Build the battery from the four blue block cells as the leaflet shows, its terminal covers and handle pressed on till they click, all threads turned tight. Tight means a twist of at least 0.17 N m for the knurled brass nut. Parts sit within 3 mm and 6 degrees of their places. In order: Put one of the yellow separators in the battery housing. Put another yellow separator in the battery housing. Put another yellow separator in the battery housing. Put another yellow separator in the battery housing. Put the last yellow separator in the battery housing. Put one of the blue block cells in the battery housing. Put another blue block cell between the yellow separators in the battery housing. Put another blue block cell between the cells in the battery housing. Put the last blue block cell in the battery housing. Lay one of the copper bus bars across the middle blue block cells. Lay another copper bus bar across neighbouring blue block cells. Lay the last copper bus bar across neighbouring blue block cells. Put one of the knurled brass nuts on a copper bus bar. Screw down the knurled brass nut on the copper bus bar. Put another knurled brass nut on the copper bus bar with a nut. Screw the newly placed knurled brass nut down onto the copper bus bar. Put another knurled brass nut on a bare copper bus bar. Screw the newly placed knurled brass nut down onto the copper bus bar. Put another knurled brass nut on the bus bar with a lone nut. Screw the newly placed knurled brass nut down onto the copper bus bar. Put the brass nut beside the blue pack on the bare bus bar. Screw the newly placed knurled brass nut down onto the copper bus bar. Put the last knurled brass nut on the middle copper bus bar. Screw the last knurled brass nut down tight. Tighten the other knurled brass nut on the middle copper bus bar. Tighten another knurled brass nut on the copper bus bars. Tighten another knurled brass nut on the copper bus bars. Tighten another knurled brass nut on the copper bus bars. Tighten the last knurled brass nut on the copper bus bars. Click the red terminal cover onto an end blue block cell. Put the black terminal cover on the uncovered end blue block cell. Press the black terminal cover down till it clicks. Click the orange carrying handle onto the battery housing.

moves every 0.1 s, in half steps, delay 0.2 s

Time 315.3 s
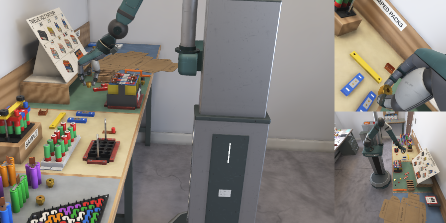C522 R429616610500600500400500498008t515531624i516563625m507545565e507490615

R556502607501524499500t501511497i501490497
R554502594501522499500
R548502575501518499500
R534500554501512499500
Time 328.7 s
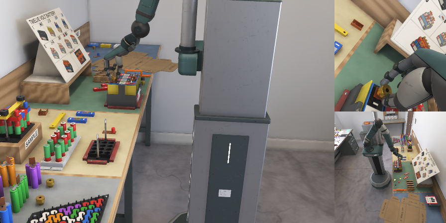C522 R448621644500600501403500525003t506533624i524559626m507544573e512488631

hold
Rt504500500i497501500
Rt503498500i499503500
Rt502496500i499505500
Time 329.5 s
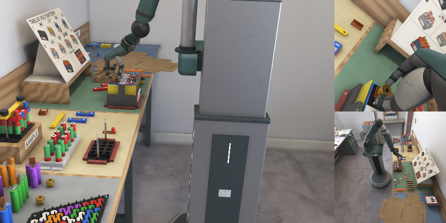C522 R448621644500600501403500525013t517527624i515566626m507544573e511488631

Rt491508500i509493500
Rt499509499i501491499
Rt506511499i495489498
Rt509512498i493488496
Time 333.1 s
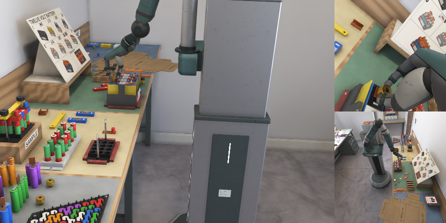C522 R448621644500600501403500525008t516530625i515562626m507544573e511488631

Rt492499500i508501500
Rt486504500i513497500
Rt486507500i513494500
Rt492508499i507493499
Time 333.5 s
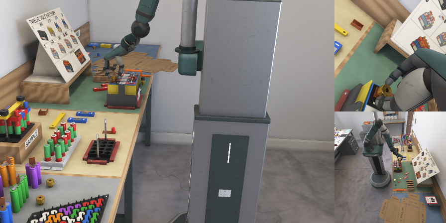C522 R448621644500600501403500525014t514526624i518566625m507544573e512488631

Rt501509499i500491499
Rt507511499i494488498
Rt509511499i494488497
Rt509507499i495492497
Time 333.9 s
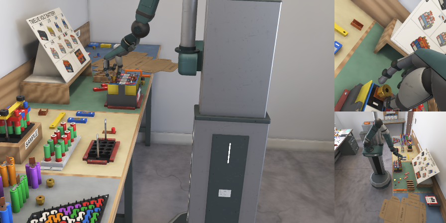C522 R448621644500600501403500525004t501533624i530560625m507544573e511488631

Rt509506499i495493497
Rt510507498
Rt511507498i495493497
Rt511508497i494492496
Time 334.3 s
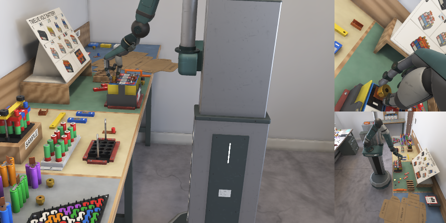C522 R448621644500600501403500525000t504535624i526557626m507544573e512488631

Rt512509497i494492496
Rt512510496i495491496
Ri497490497
hold
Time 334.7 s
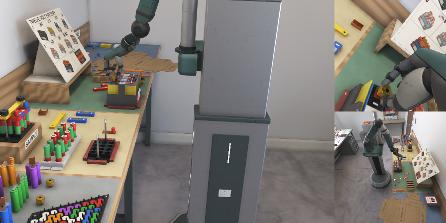C522 R448621644500600501403500525005t509532624i520560626m507544573e511488631

Rt503498500i498503500
Rt502495500i499505500
Rt500495500
Rt494497500i505503500
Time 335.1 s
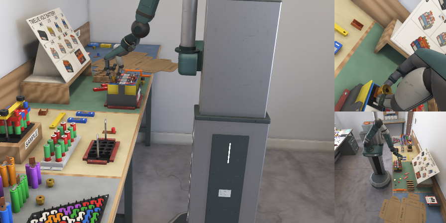C522 R448621644500600501403500525008t516530624i516562626m507544573e511488631

Rt488502500i511499500
Rt485506500i514495500
Rt489508500i510493500
Rt497509500i502492499
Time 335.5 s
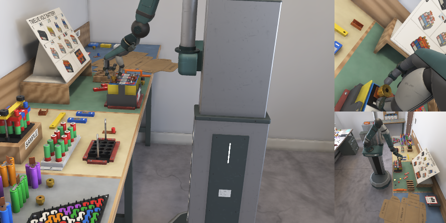C522 R448621644500600501403500525014t511526624i521566626m507544573e511488631

Rt505511499i496489497
Rt509512499i493488497
Rt510507499i495492498
Rt510506499
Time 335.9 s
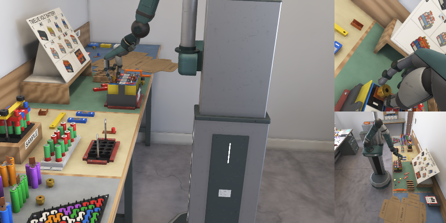C522 R448621644500600501403500525000t502536624i528557625m507544573e512488631

Ri496493497
Rt511507498i495493496
Rt511508497i494493496
Rt512509497i494492497
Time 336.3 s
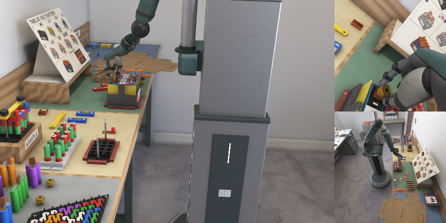C522 R448621644500600501403500525001t505535624i526557626m507544573e512488631

Rt512510497i495491497
Ri496490497
Rt509512496
Rt504499500i498501500
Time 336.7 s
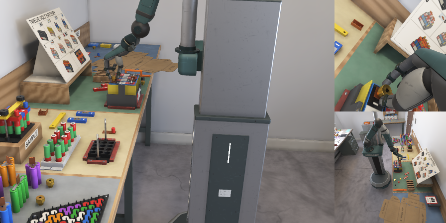C522 R448621644500600501403500525006t511531625i519561626m507544573e511488631

Rt502496500i499504500
Rt501495500i499505500
Rt497497500i503504500
Rt490500500i509501500
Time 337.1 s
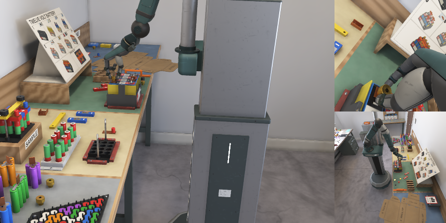C522 R448621644500600501403500525010t517529625i515563626m507544573e512488631

Rt485504500i513496500
Rt486507499i512493499
Rt494508499i506492499
Rt503510499i499491498
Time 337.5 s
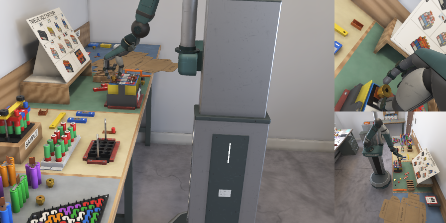C522 R448621644500600501403500525012t507527625i524565626m507544573e511488631

Rt509512499i494489498
Rt510508500i494491498
Rt509507499
Rt510507499i496493497
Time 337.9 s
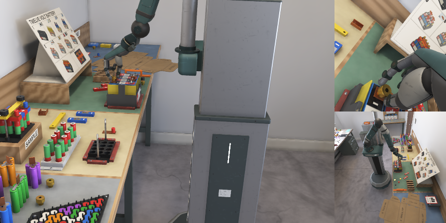C522 R448621644500600501403500525000t503536624i528557625m507544573e511488631

Rt510507498i495493497
Rt511507497i494493496
Rt511508497i494492496
Rt512509497i495491496
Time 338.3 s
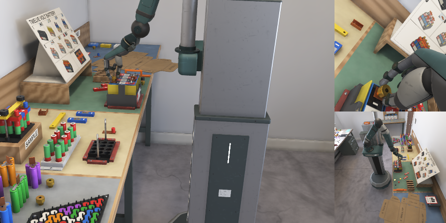C522 R448621644500600501403500525001t505534625i525558626m507544573e512488631

Rt511511497i496490497
hold
Rt505500500i498501500
Rt503498500i499503500
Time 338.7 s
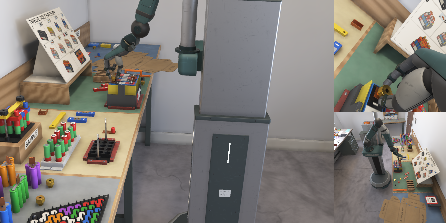C522 R448621644500600501403500525007t513531625i518561626m507544573e511488631

Rt502495500i499505500
Rt499496500i501504500
Rt493498500i506502500
Rt487503500i512498500
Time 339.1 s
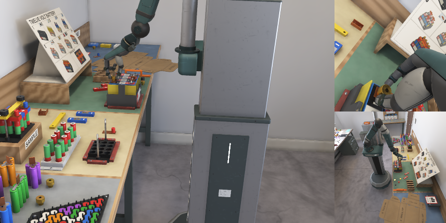C522 R448621644500600501403500525011t517528625i515564626m507544573e512488631

Rt485507500i513494500
Rt490508499i508493499
Rt499509499i501491499
Rt507511499i496489498
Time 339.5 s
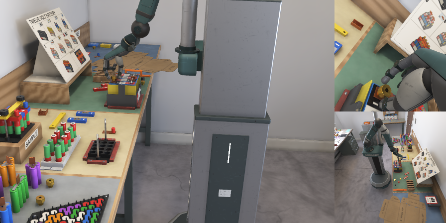C522 R448621644500600501403500525010t505529625i527564626m507544573e511488631

Rt510511498i494488497
Rt510507499i495492497
Ri495493497
Rt510506499i495493497
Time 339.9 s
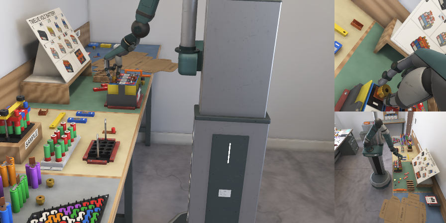C522 R448621644500600501403500525000t504536624i528556626m507544573e512488631

Rt511507498i495493497
Rt511508497i494493496
Rt512509497i494492496
Rt512510496i495491496
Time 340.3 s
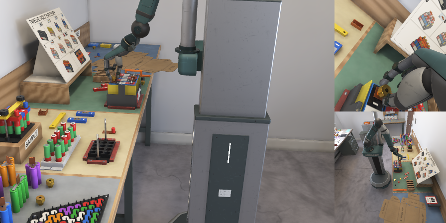C522 R448621644500600501403500525002t506534624i525558626m507544573e512488631

Ri496490497
Rt508512496
Rt504510497i500491497
Rt502502499i500498499
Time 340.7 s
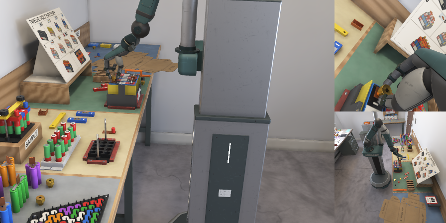C522 R448621644500600501403500525007t514531624i517561625m507544573e511488631

Rt501496500i499505500
Rt501495500i499505500
hold
Ri500502500
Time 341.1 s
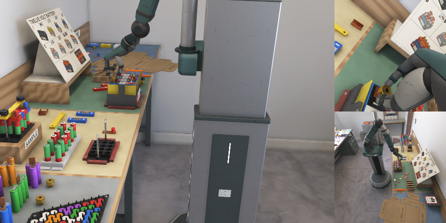C522 R448621644500600501403500525009t516529624i515563625m507544573e511488631

Rt499500500i501501500
Rt500501500i500499500
Rt499500500i500501500
Rt499500500m499500501
hold
Rt499504500i500495500
hold
Rt499504500i500494500
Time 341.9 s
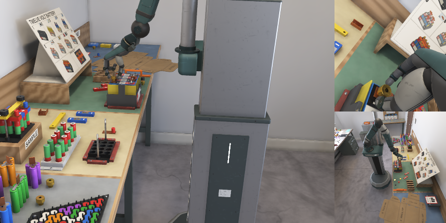C522 R448621644500600501403500525015t516526624i515567626m506544574e512488631

Rt500504500i501494500
Rt500501500i500497499
Rt501505499i501494498m500500499
Rt501509497i502490496m500500497
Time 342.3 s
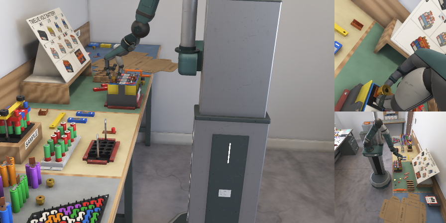C522 R448621644500600501403500525009t515529624i515563626m506544574e512488631

Rt501510497
Rt500511497i501489497m500500497
Rm500500497
Rm500500497
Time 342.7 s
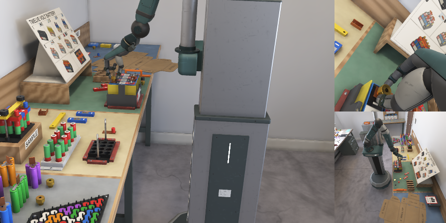C522 R448621644500600501403500525007t516530624i516561625m506544571e511488631

Rm500500497
hold
Rm500500497
hold
Rm500500497
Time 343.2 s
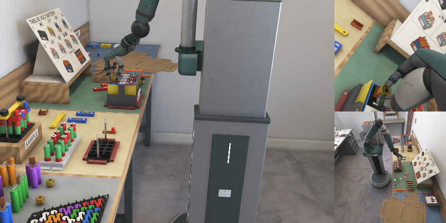C522 R448621644500600501403500525007t515530624i515561626m506544567e511488631

hold
Rm500501498
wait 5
Rt501508498i502492498m500500501
Rt500498500i500502500m500500502
Rt499495500i500505500m500500503
Rt495496500i504503500
Rt490500500i509500500m500500502
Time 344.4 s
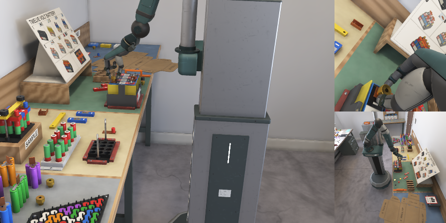C522 R448621644500600501403500525008t515530624i516562626m506545564e511488631

Rt487505500i512495500m500500502
Rt489507500i510494500
Rt497508500i504493499m500500502
Rt504510499i497490498
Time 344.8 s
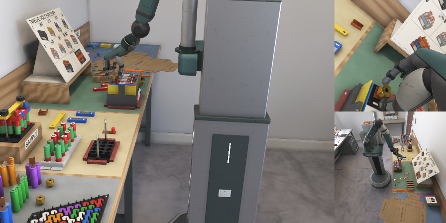C522 R448621644500600501403500525011t506528624i525563626m506545567e512488631

Rt509512499i494488497
Rt510507499i495491497
Ri495492497
Rt510507499m500500501
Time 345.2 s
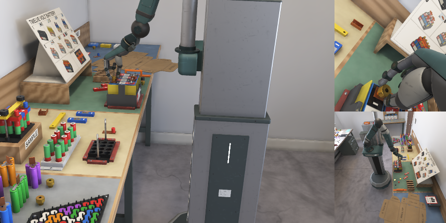C522 R448621644500600501403500525000t503536624i527556626m506545569e511488631

Rt510507498i495492496
Rt511508497i495492496
Rt511508497i494491496
Rt511509497i494490496
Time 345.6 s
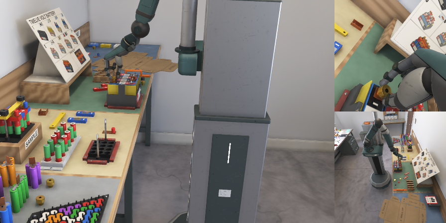C522 R448621644500600501403500525002t505534624i525557626m506545570e512488631

Rt511511497
Ri498489497
Rt504500499i498501500
Rt502497499i499503500
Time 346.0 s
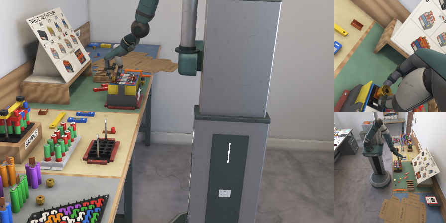C522 R448621644500600501403500525008t512530624i517561626m506545570e511488631

Rt501496500i499504500
Rt498497500i502503500
Rt492499500i507501500
Rt487503500i512497500
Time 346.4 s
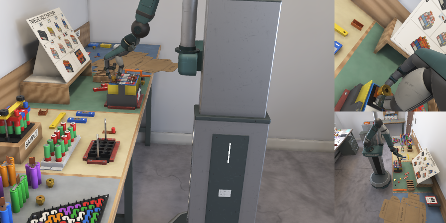C522 R448621644500600501403500525012t516528624i515564626m506545570e511488631

Rt486506500i512494500
Rt492508500i507493499
Rt501509499i500491498
Rt508511499i495489497
